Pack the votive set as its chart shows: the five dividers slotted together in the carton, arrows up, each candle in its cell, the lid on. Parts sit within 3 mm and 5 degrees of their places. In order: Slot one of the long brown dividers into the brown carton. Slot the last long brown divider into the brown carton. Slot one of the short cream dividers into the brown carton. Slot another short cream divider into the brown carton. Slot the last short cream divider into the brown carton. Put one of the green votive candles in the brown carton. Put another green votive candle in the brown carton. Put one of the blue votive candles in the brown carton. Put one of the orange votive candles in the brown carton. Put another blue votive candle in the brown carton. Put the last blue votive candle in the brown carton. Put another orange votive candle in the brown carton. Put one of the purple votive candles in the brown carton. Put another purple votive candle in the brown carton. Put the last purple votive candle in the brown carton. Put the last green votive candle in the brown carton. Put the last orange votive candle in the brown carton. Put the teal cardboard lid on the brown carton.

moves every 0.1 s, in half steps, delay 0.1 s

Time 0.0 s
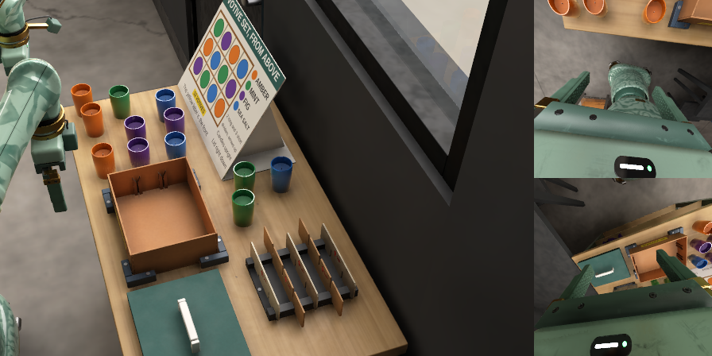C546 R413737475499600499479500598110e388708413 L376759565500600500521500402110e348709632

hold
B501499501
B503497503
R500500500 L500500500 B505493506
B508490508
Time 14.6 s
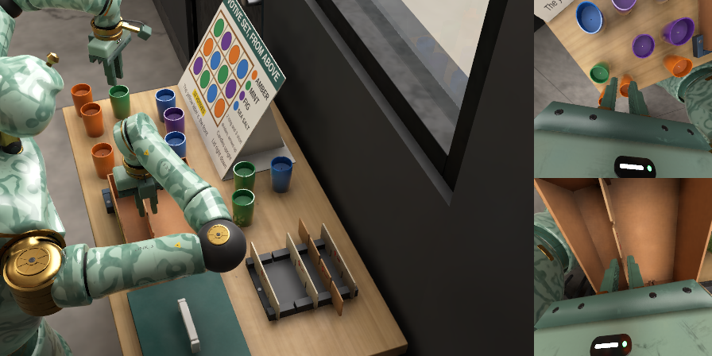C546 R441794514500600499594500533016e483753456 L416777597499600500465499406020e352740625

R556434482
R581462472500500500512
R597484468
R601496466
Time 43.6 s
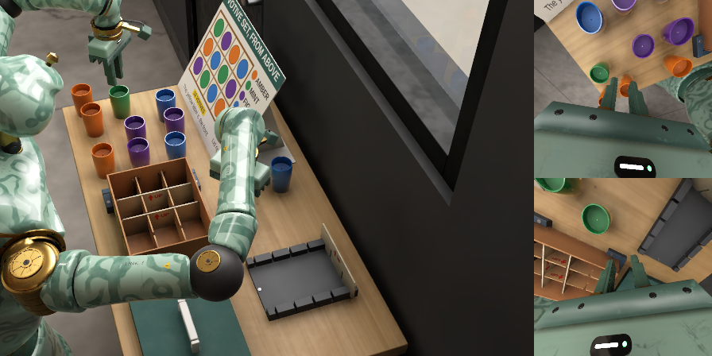C546 R494785504499600500590501456028e482746434 L417777597499600500465499406020e352740625

R579500475501460499500
R577498477500460500500
R579498475499462499500
R579500475500462497500
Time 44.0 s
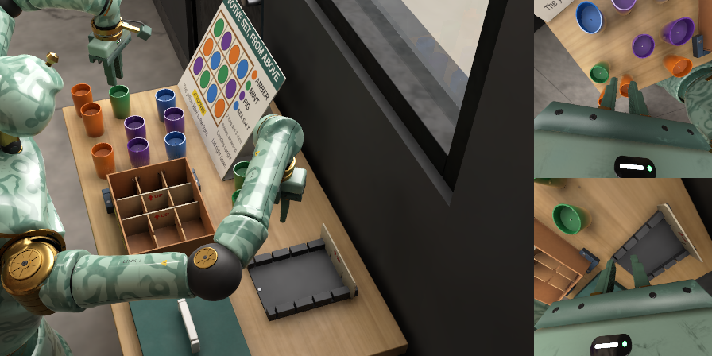C546 R512785499499600500599501484028e482743434 L417777597499600500465499406020e352740625

R576500475500462497500
R576500475500462497500
R577500477499462499500
R573502478500464500500
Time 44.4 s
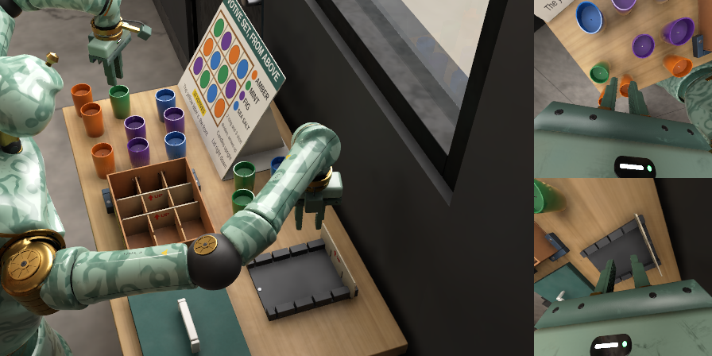C546 R529785494499600500599501513028e482742440 L417777597499600500465499406020e352740625

R565506481500466500500
R546512486500476497500
R530516492500484497500
R514512497 L499498499
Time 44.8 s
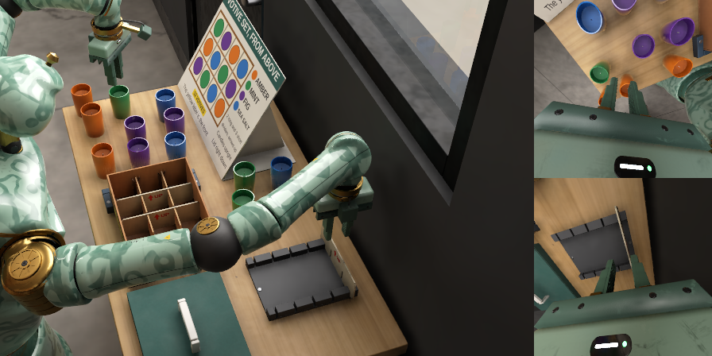C546 R540788490499600500595501532028e482743448 L417777597499600500465499406020e352740625

hold
hold
hold
hold
hold
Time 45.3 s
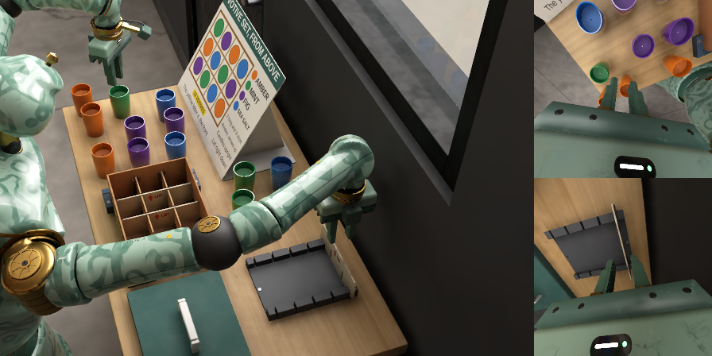C546 R540788491500600500595500532028e482744448 L417777597499600500465499406020e352740625

hold
R500526500
R500554500500498500500
R500564500
R500556500
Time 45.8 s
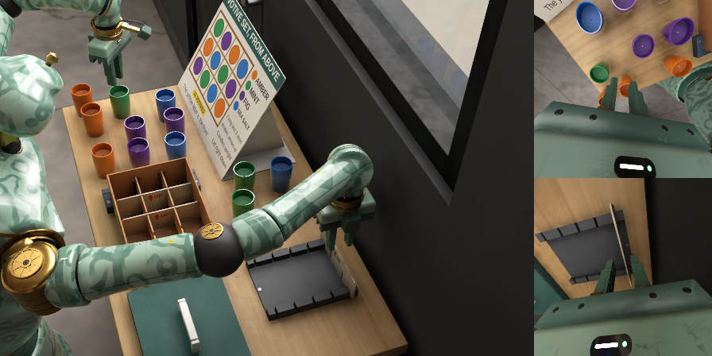C546 R541798491499600500594500533028e483749447 L417777597499600500465499406020e353740625

R500544500499500499500
R499534499
R499518499
hold
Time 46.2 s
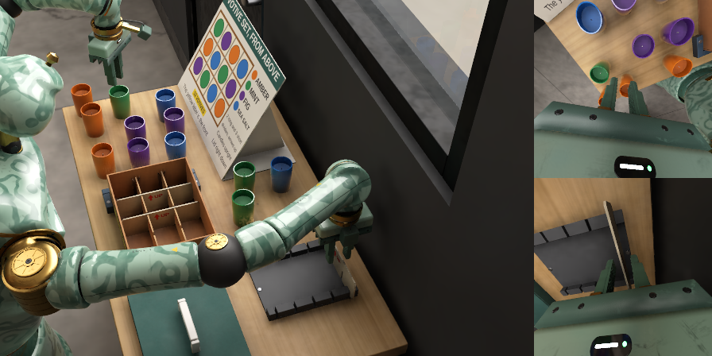C546 R541805491500600499594500533028e484753446 L417777597499600500465499406020e352740625

hold
R500498500500500500472
R500498500
R497498500
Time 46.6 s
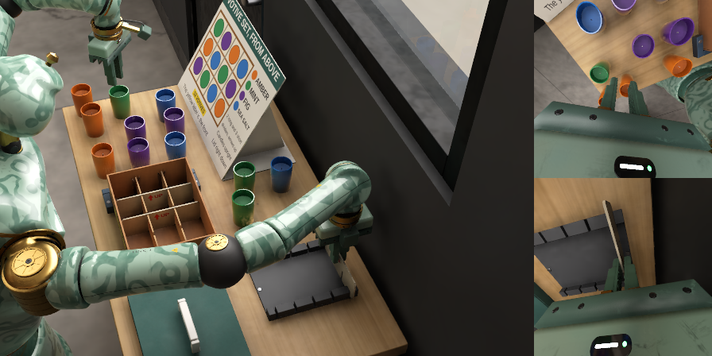C546 R541805491500600499594500533002e484753446 L417777597499600500465499406020e352740625

hold
hold
hold
R499462499
R499426499
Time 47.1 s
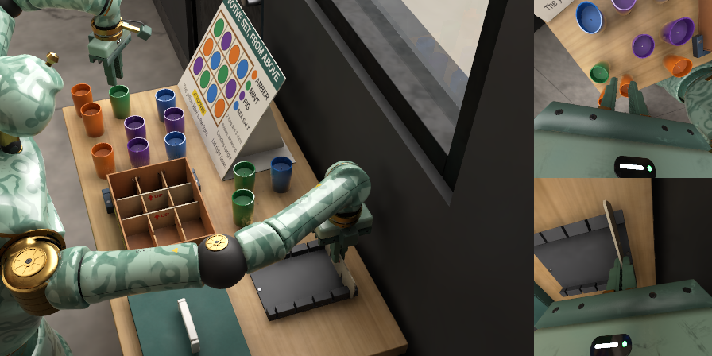C546 R541803491500600499594500533002e484751446 L417777597499600500465499406020e352740625

R493404502500502500500
R486402503500508500500
R463422507500520500500
R439448509500530500500e495478453
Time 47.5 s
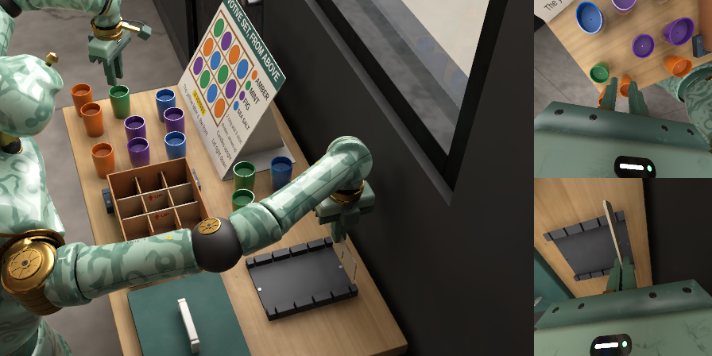C546 R539785492500600500596500528002e482740446 L417777597499600500465499406020e353740625

R428472509501534501500
R427488510501536501500
R425496512501538501500
R425498512501538501500
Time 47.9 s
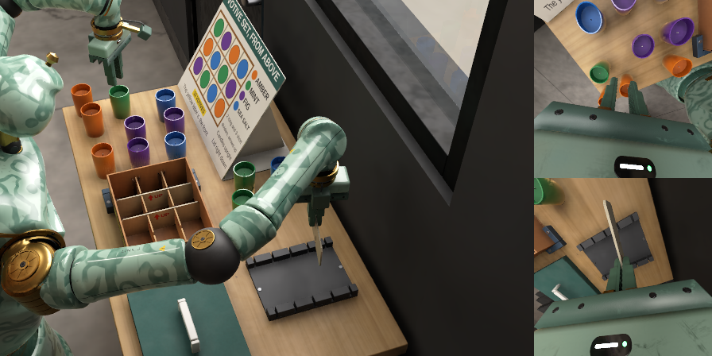C546 R521780494501600500600499499002e481740435 L417777597499600499465499406020e352740625

R427500510500536503500
R427500510500536503500
R425500512500538500500
R425500512500538500500
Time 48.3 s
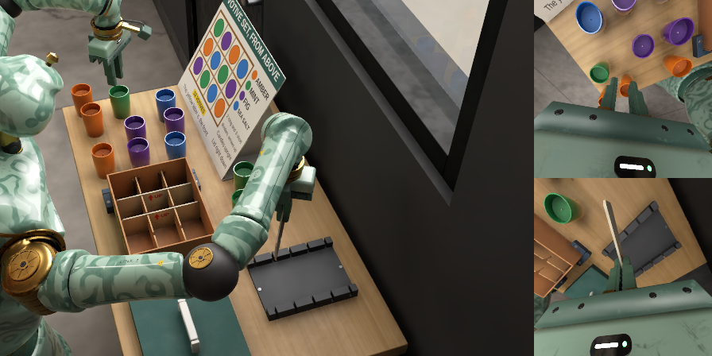C546 R505780496501600500596499472002e481742430 L417777597499600499465499406020e352740625

R425500512501536501500
R428500512500536503500
R427500510500538503500
R425500512501538501500
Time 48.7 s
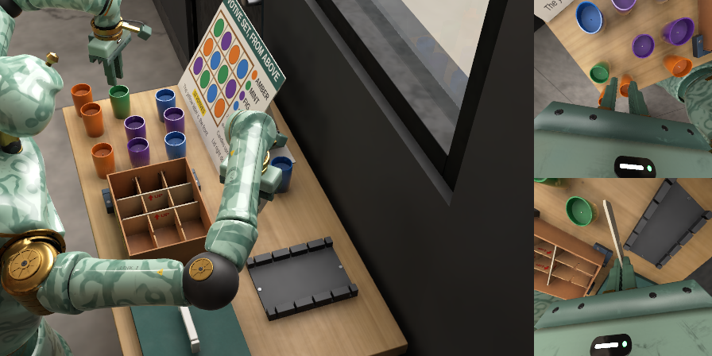C546 R490780498500600499584499446002e481744429 L417777597499600499465499406020e353740625

R425498512501536501500
R425498512500536503500
R425500512500536503500
R425500512500536500500
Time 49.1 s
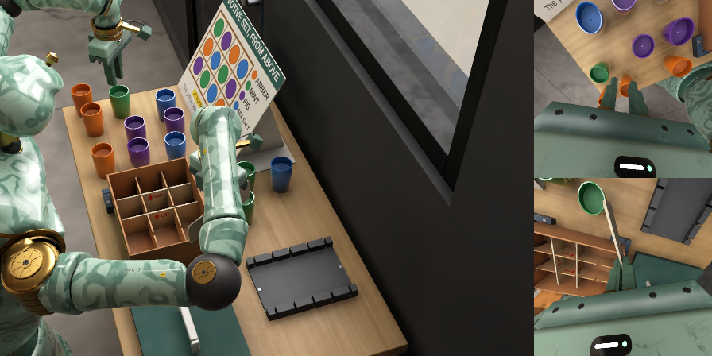C546 R476780500500600500569500428002e482746431 L417777597499600500465499406020e353740625

R425500512500538500500
R425502512500536503500
R432508510500534503500
R439512509500530503500
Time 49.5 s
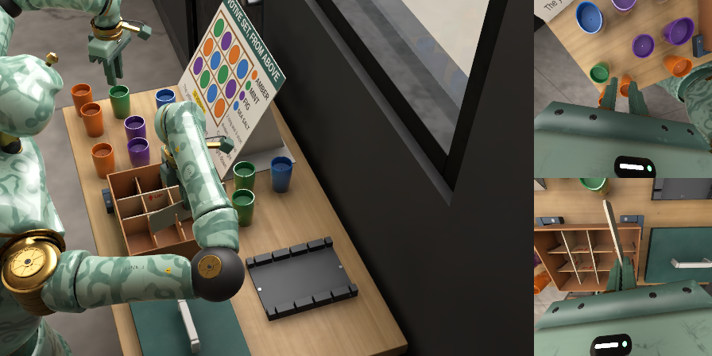C546 R459780502500600499544499410002e484749439 L417777597499600500465499406020e353740625

R455516507501520501500
R473520505500512500500
R487514502
hold
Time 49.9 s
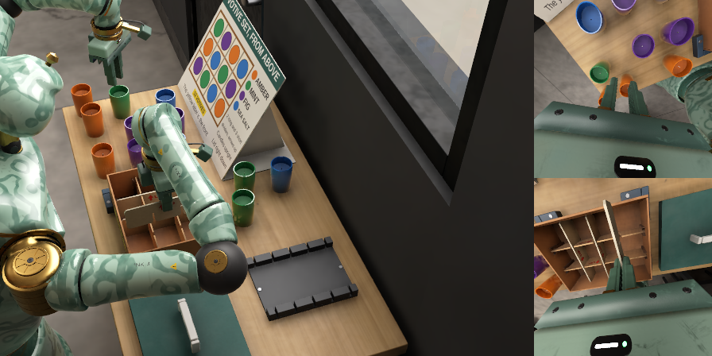C546 R452784503500600499534499406002e484753443 L417777597499600500465499406020e353740625

hold
hold
hold
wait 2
R499518499500502500500
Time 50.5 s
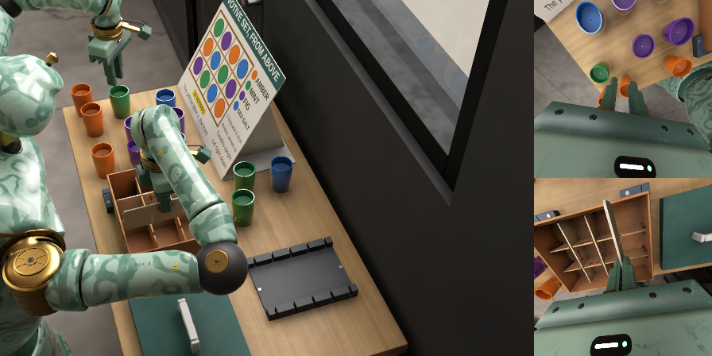C546 R452784503500600499534499406002e484753443 L417777597499600500465499406020e352740625

R497536497
R499546499
R500548500
R499546499e501540499
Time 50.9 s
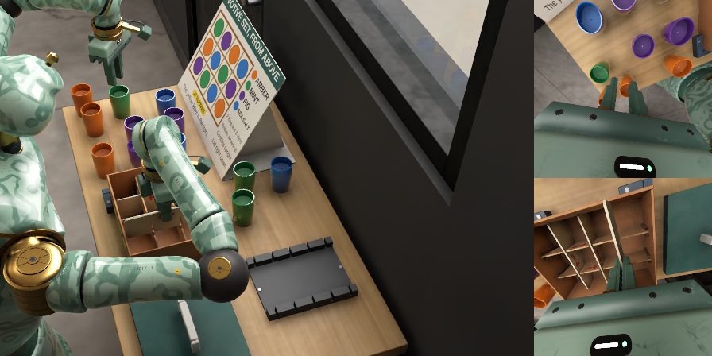C546 R452794503500600499534499406002e485760442 L417777597499600500465499406020e352740625

R499542499
R499540499
R499536499
R497532500
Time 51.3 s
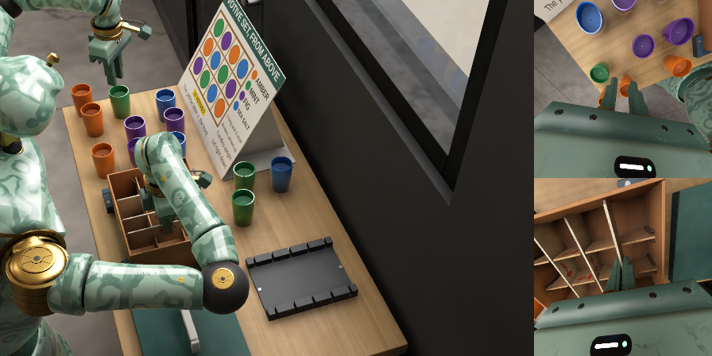C546 R452802503500600499534500406002e485767441 L417777597499600500465499406020e352740625

R500528500
R500518500
R499506499500500500514
hold
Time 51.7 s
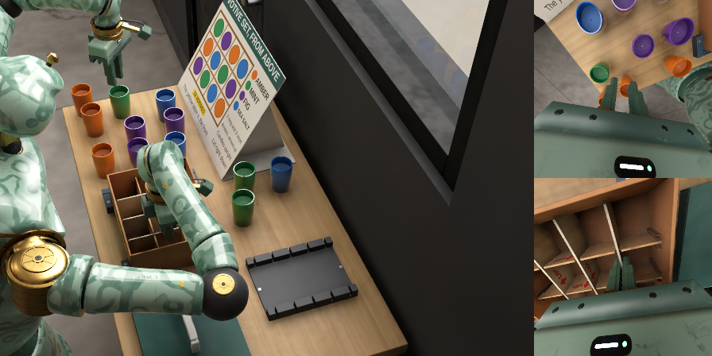C546 R452806503499600499533500406007e485769441 L417777597499600500465499406020e353740625

hold
hold
hold
hold
R500494500 L499494499
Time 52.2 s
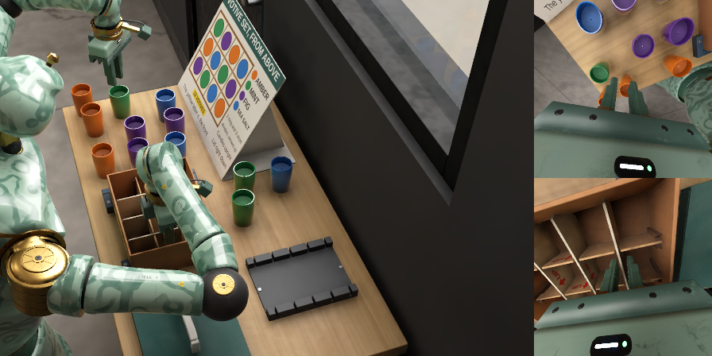C546 R452807503499600499533500406016e485770441 L417777597499600500465499406020e353740625

R499480499e494470494 L497480497501500499500e494480494
R496464499501500499500e487442488 L496462499e491462492
R496448499e483430486 L494448497e491450489
R499446499e483432486 L497446497e493448487
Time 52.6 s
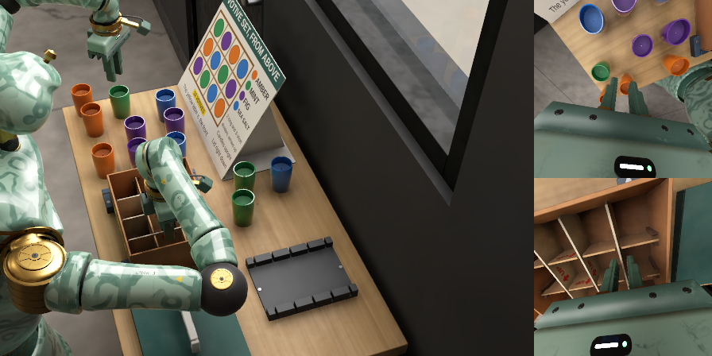C546 R451801503500600500534500406016e482759439 L416770597500600500465500406020e351733624

R501452499e483438489 L500452500e493452487
R501456499e484446490 L499458499e493456490
R499462499e484452490 L499462499e493460490
R500464500e483452492 L500462500e494458492
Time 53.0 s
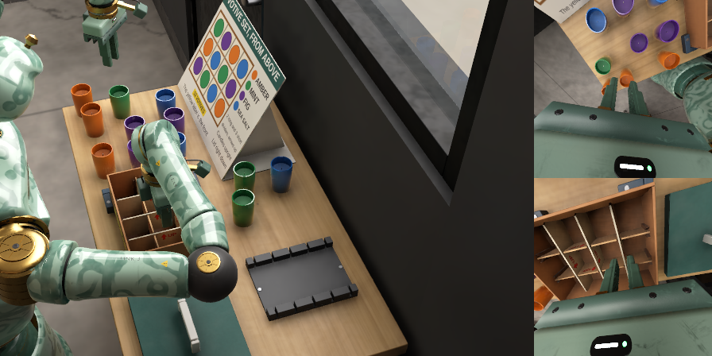C546 R451791503500600500533500406016e479747437 L416760597500600500465500406020e350722621

R500464500e483450492 L501464501e496456490
R500470500e483454492 L501472501e497462492
R501486501500500500500e489470495 Le498476496
R500498500e496488499 L503498500500500500500
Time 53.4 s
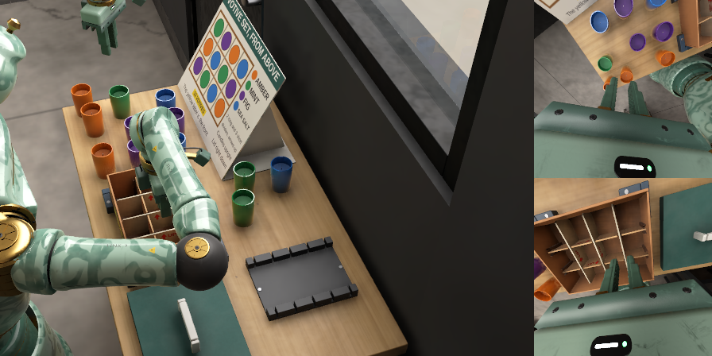C546 R452784503500600500533500406016e475737435 L416754597500600500465500406020e349715619

hold
L500498500
R499496499500500500500
R499496499500500500504
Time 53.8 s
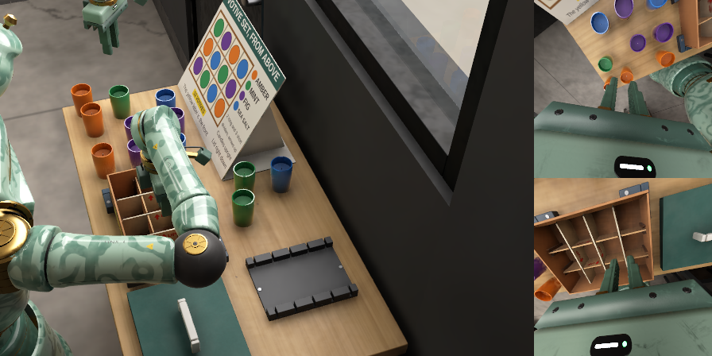C546 R452784503500600500533500406016e476737435 L417754597499600500465500406020e350715619

R516498510500492500500
R537500522500480500500
R552500533500472500500
R562498539501466499500
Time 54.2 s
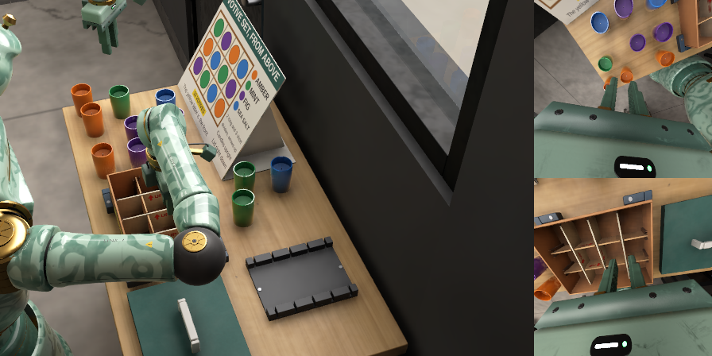C546 R457785507499600499542500409020e476736437 L417754597500600500465500406020e350715619

R563498541501464499500
R566498541501464499500
R566498541501464499500
R565500542500464497500
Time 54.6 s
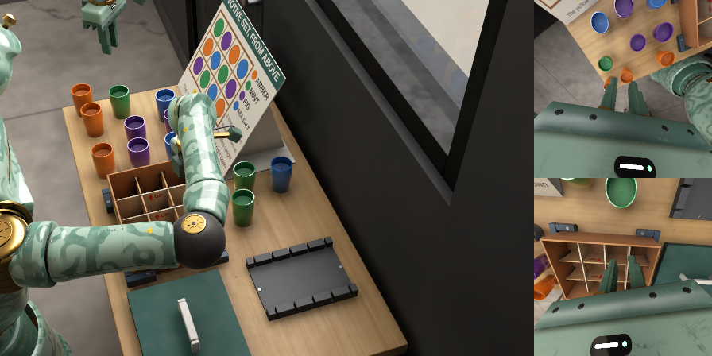C546 R471784516499600500565500424020e475733444 L417754597500600500465500406020e349715619

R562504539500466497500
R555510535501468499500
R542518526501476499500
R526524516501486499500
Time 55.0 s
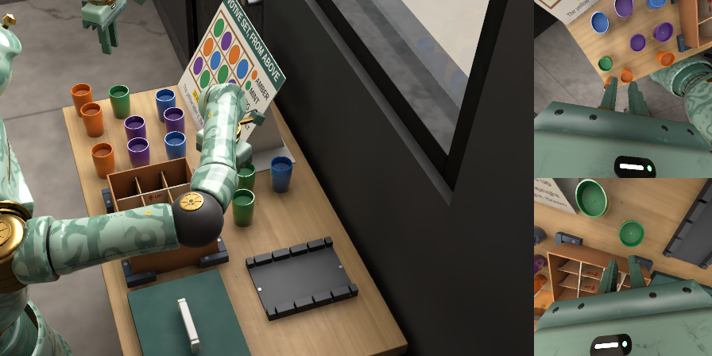C546 R484786524499600500581500442020e474732453 L417754597500600500465500406020e349715619

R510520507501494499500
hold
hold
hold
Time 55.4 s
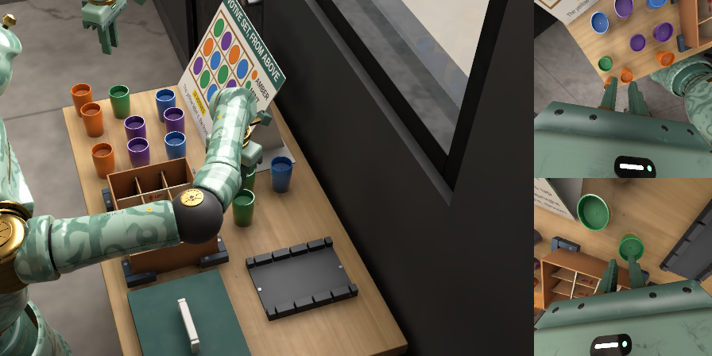C546 R486790526500600500584500445020e474734454 L417754597500600500465500406020e349715619

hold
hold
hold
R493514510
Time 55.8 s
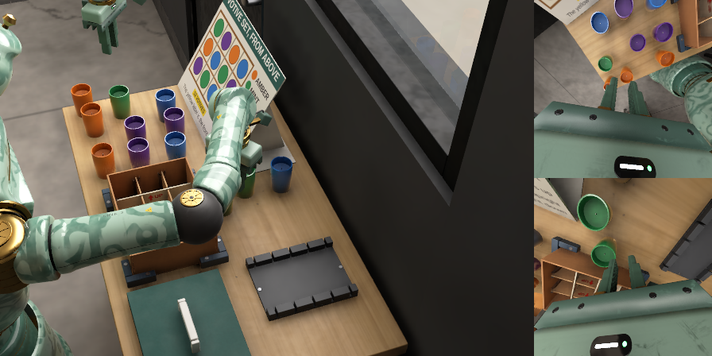C546 R486790526500600500584500445020e474734454 L417754597500600500465500406020e349715619

R486530520
R489538514
R496536504
R497532500
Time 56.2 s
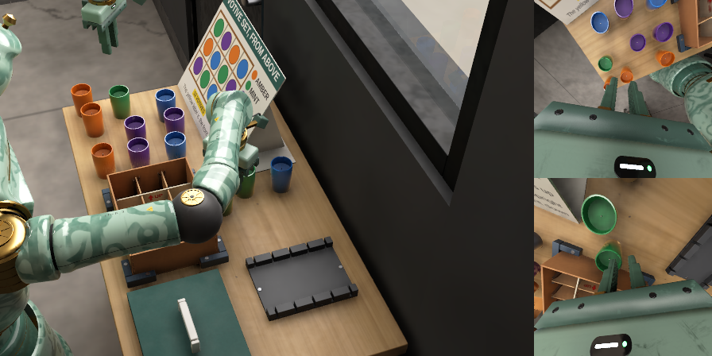C546 R484796529500600500583500445020e474738457 L417754598500600500465500406020e349715619

R499524499
R499512499
R500502500
hold
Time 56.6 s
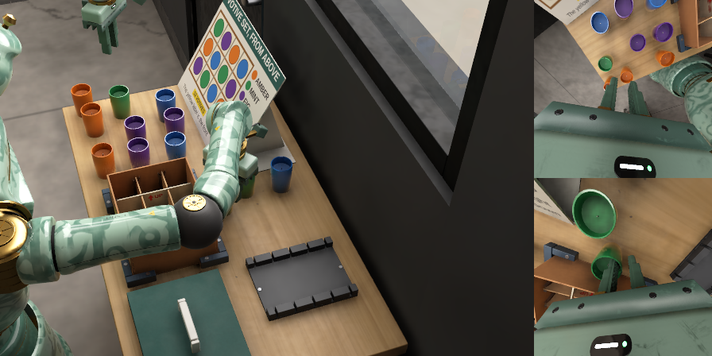C546 R484801529500600500583500445020e474740457 L417754597500600500465500406020e349715619

R500498500500500500480
hold
hold
hold
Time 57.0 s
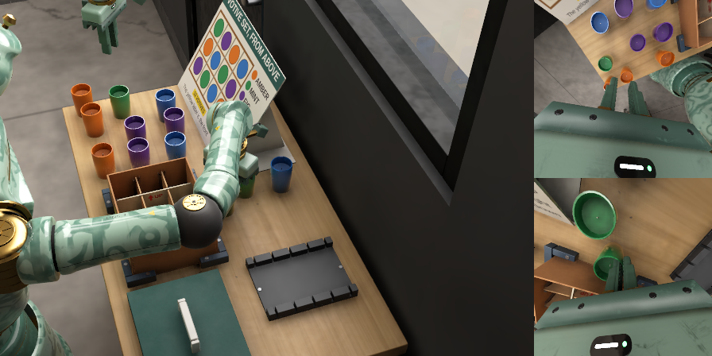C546 R484801529500600500584500445004e473740457 L417754597500600500465500406020e349715619

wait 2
R499464499
R497430500
R497408500
R493404502500496500500
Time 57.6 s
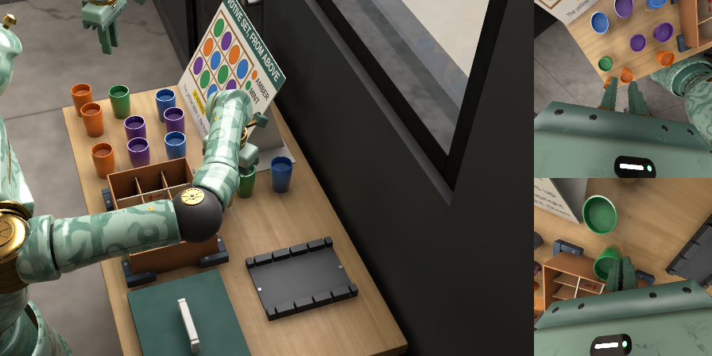C546 R484788529500600500584500445004e473733457 L417754597500600500465500406020e349715619

R473416511500486500500
R451436520500476500500
R438462524500470500500
R433482524499466501500
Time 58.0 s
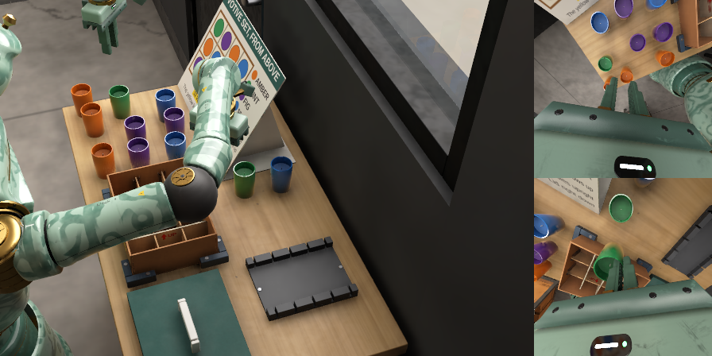C546 R474774533500600500593500462004e471724460 L416754597500600500465500406020e349715619

R433494524499466501500
R431496526501464501500
R431498526501464501500
R433498524500466500500
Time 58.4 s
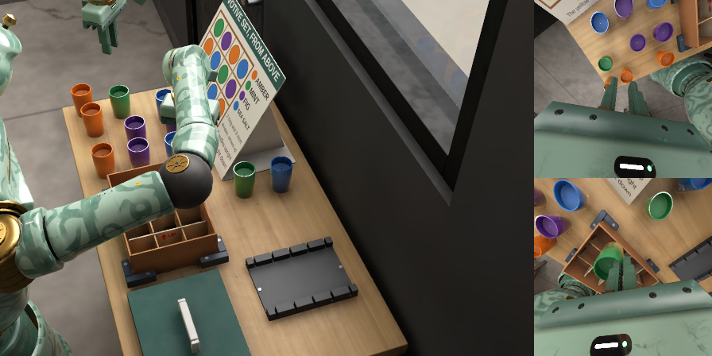C546 R461774537500600500599500485004e469722465 L417754597499600500465500406020e350715619

R438502524500470500500e488506533
R445506520501472501500
R462512514501480501500
R476516508499488501500
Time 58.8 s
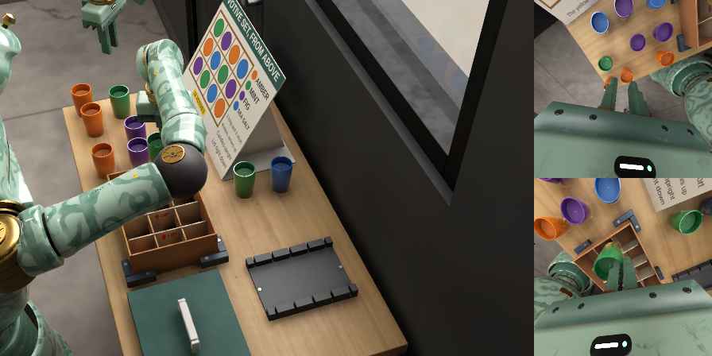C546 R449776542500600500600500505004e467724471 L417754597500600500465500406020e349715619

R489510503
R494502500501498501500
hold
hold
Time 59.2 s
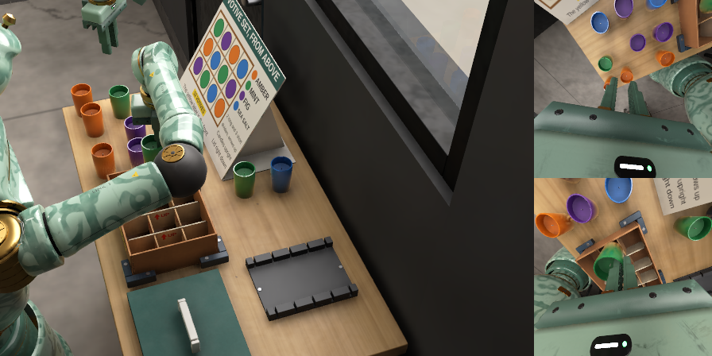C546 R448778542499600500600501508004e467725472 L417754597500600500465500406020e349715619

hold
hold
L499498499
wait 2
R499496499487500499500
R499494499476500499500
R497492500469500498500
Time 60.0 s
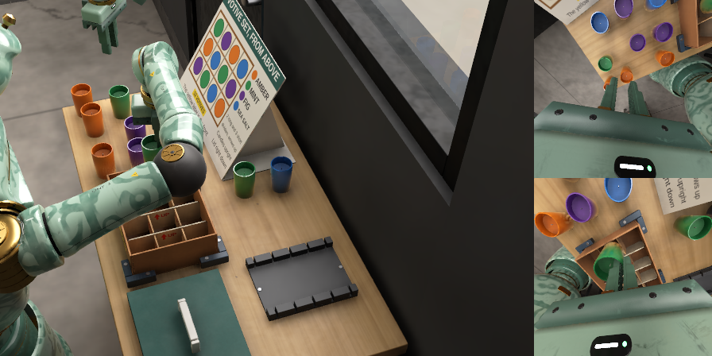C546 R448777542499600491600501508004e464722476 L417754597500600500465500406020e349714619

R497492497467500497500
R497492497470500497500
R497492497473500499500
R499492499479500499500
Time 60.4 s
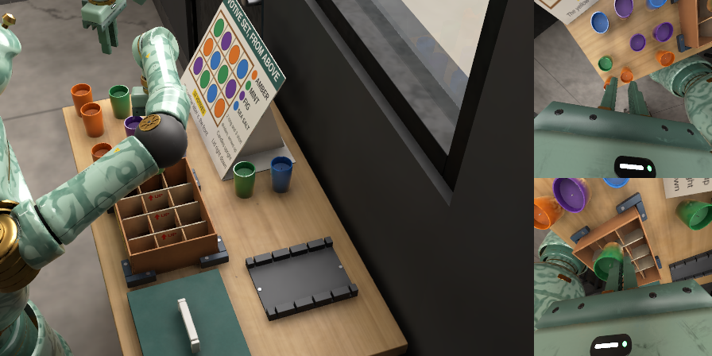C546 R448776542501596470600501508004e455717487 L417754597499600500465500406020e349714619

R499494499487500499500
R499496499493500499500
hold
hold
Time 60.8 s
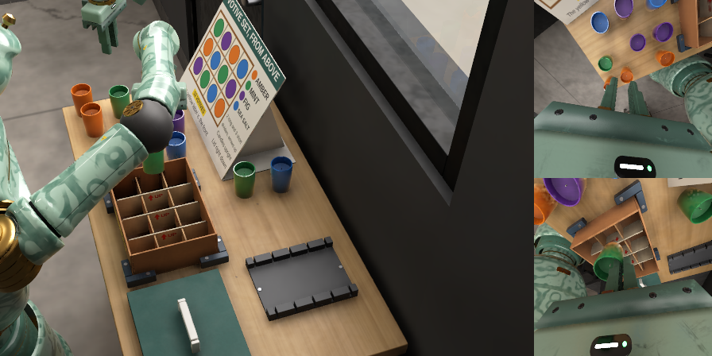C546 R448775542502592462600501507004e451716491 L417754597500600500465500406020e349714619

hold
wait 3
R506496467511500500500
R515496435524500501500
R520496412530500503500
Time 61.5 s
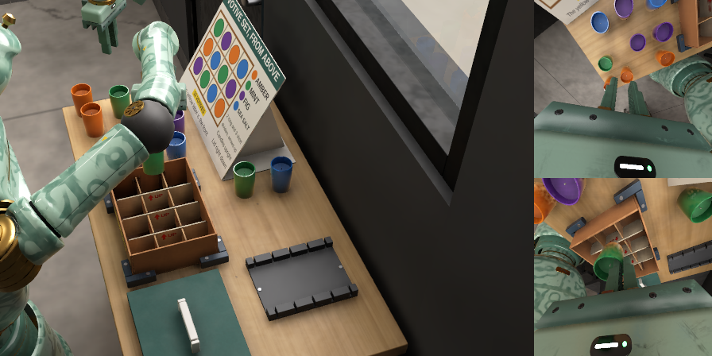C546 R449775537503594467600500508004e460716480 L416754598500600500465500406020e349715619

R519498408531500505500
R518502412530502503500e559534360
R516508419526502502500
R513508437521500501500
